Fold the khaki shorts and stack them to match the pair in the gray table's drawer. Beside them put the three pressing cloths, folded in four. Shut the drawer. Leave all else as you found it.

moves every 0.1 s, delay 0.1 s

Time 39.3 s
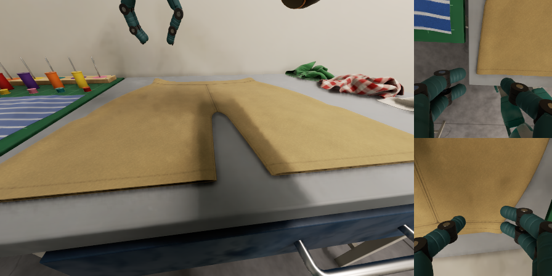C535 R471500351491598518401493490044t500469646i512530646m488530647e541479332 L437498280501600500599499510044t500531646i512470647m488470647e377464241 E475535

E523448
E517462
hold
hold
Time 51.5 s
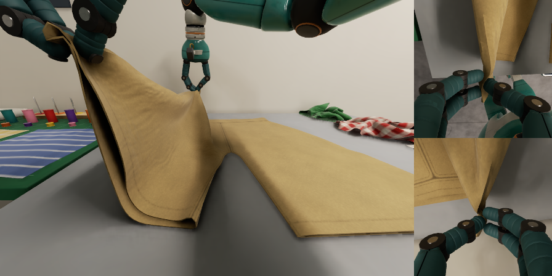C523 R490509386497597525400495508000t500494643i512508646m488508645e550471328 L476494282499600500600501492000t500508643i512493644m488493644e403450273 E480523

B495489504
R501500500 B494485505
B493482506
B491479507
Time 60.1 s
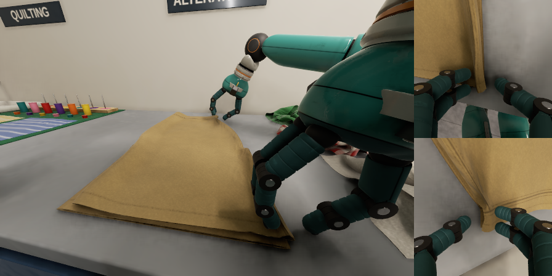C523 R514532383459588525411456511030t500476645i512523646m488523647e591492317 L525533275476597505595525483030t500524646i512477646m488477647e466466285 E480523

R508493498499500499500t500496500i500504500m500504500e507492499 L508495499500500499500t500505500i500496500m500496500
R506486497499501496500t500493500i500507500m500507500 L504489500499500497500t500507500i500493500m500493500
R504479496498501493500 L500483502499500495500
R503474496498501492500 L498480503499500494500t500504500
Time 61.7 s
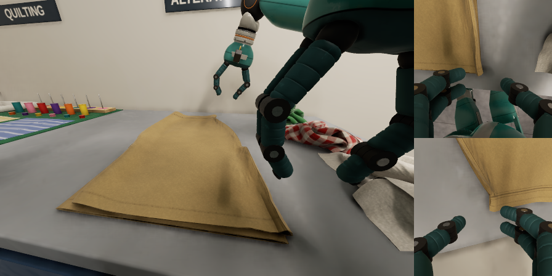C523 R519513379478596520404475515044t500469646i512530646m488530647e586478322 L526518276490599502598510483044t500531646i512470646m488470647e457460287 E480523

B489523466
B487528460
B485531456
B484534452
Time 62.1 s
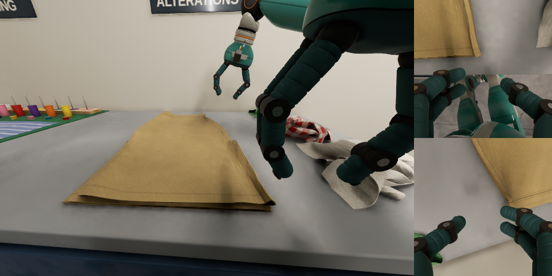C523 R519513379478596520404475515044t500469646i512530646m488530647e586478322 L526518276490599502598510483044t500531646i512470646m488470647e457460287 E480523

B483535449
B483536447
B483537447
B483537447
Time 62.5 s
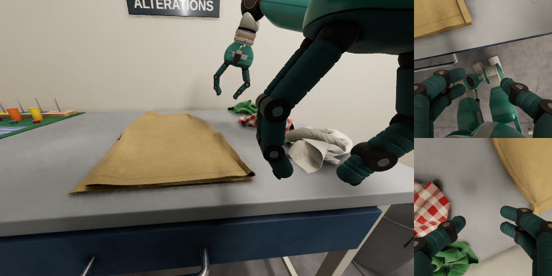C523 R519513379478596520404475515044t500469646i512530646m488530647e586478322 L526518276490599502598510483044t500531646i512470646m488470647e457460287 E480523

B483535449
B485532453
B486529458
B488526462
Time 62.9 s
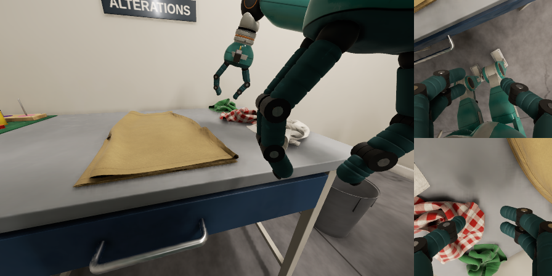C523 R519512379478596520404475515044t500469646i512530646m488530647e586478322 L526518276490599502598510483044t500531646i512470646m488470647e457460287 E480523

B490521469
B492516476
B494511483
B497506491
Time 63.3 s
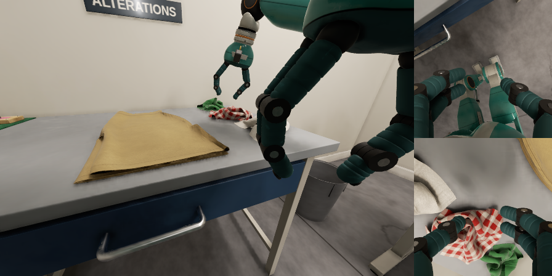C523 R519512379478596520404475515044t500469646i512530646m488530647e586478322 L526518276490599502598510483044t500531646i512470646m488470647e457460287 E480523

hold
hold
hold
hold
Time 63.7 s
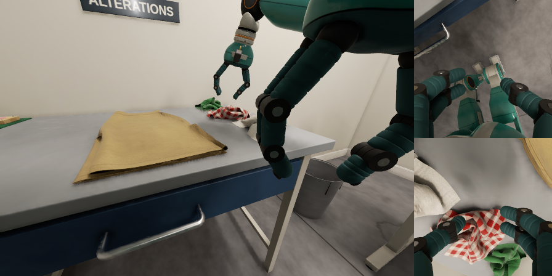C523 R519513379478596520404475515044t500469646i512530646m488530647e586478322 L526518276490599502598510483044t500531646i512470646m488470647e457460287 E480523

hold
E509500
E531500
E559500
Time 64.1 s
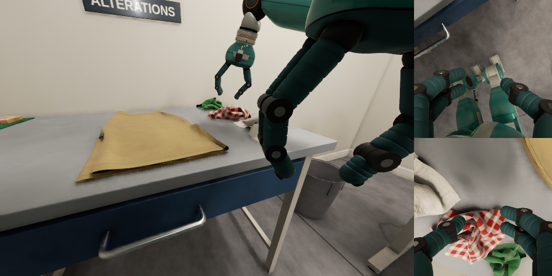C523 R525513378479596521405475518044t500469646i512530646m488530647e590478318 L528518275490599502597510479044t500531646i512470646m488470647e460460289 E482523

E575500
E569500
hold
hold
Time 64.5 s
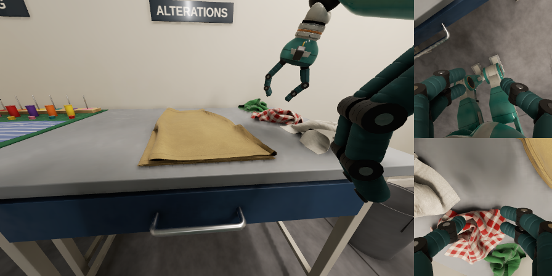C523 R566513366486596526414475544044t500469646i512530646m488530647e612478290 L540518266491599505587510453044t500531646i512470646m488470647e479460298 E498523

hold
hold
hold
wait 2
R496500500500493499500t500494500i500506500m500506500 L491498513500493499500t500506500i500494500m500494500
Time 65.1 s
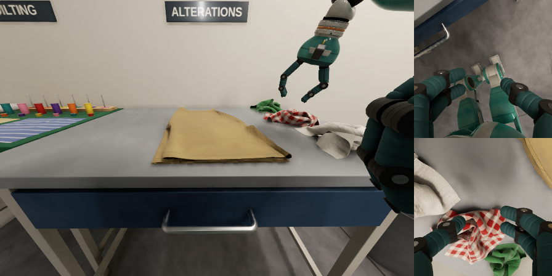C523 R569513364487596526415475546044t500469646i512530646m488530647e614478287 L541518265491599505586510450044t500531646i512470646m488470647e480460298 E500523

R491500500500486498500t500492500i500508500m500508500 L481495526500487498500t500508500i500492500m500492500
R488500500500484497500 L477494531499484498500
R488500500500484497500 L478494530499484498500
R490500500500484497500 L478494530500484498500
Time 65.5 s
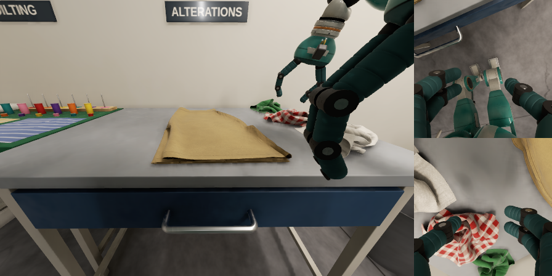C523 R566513364485596523407478529058t500462646i512537646m488537647e611478289 L534516275493600503594507468058t500538646i512463646m488463647e467460304 E500523

R490500500500484497500 L478494530500484498500
R489500500500484497500 L478494530500484498500
R489500500500484497500 L478494530500484498500
R490500500499484497500 L478494530500484498500
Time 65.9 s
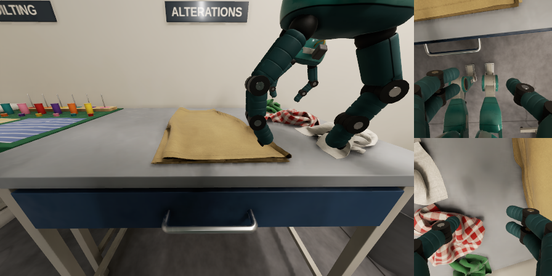C523 R561513364484597519401483502059t500461645i512537646m488538647e608478292 L523513290497600501600503495060t500539646i512462646m488462647e452460307 E500523

R489500500499484497500 L479495530499484498500
R489500500500484497500 L479496529499484498500
R489500499500484497500 L480497528500485499500
R490500500500484497500 L480498527501485499500
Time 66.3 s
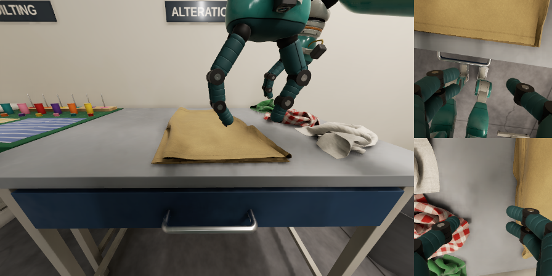C523 R557513363484598515403487481059t500461645i512537646m488538647e604477295 L515511301499600500599501516060t500539646i512462646m488462647e439460308 E500523

R490500500500485498500 L481499526501484499500
R489500500500485498500 L481499525500483500500
R489500500500484497500 L482500524500484500500
R489500500500484497500 L482501523500484500500
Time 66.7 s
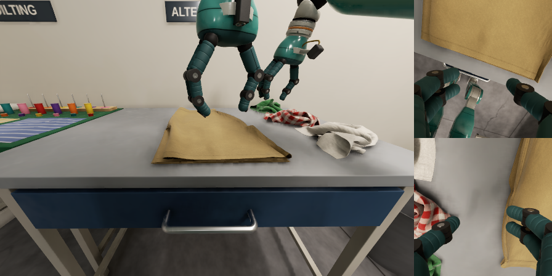C523 R552513363485598511409490459059t500461645i512537646m488538647e600476297 L506510313500600500592500540060t500539646i512462646m488462647e431460307 E500523

R489500500500484497500 L482502523500484500500
R490500500500484497500 L482502523500484500500
R489500499500484497500 L483502523501484500500
R489500500500484497500 L483501523501484501500
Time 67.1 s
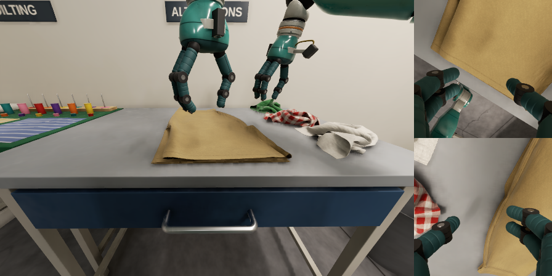C523 R547513363487599507422494438059t500461645i512537646m488538647e595475300 L499511323500600500580500561060t500539646i512462646m488462647e425460306 E500523

R489500500500484497500 L482501523500483501500
R489500500500484497500 L482502523500483500500
R490500500500485497500 L482502523500484500500
R489500500500485497500 L482501523500484500500
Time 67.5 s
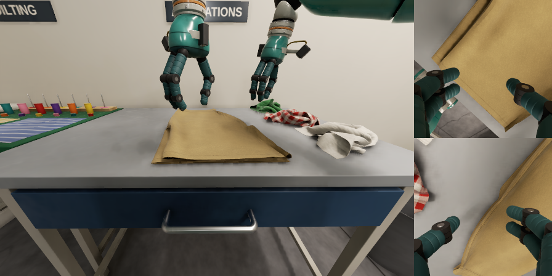C523 R542513363490599504439497421059t500461645i512537646m488538647e590474302 L491512333500600500562500579060t500539646i512462646m488462647e421461305 E500523

R489500499499484497500 L483501523501484500500
R489500499499484497500 L482502523501484500500
R489500500500484497500 L482502523500484500500
R489500500500484497500 L482501523500484500500
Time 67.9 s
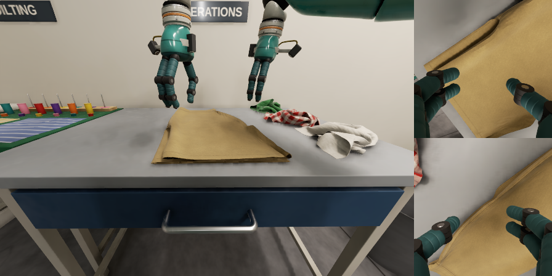C523 R538513363493600501460499408059t500461645i512537646m488538647e585473304 L483513343500600500541500591060t500539646i512462646m488462647e419461304 E500523

R489500500500484498500 L483501523501484500500
R489500500500484498500 L483502523501484500500
R490500500500484497500 L482502523500484500500
R489500499500484497500 L482501523500484500500
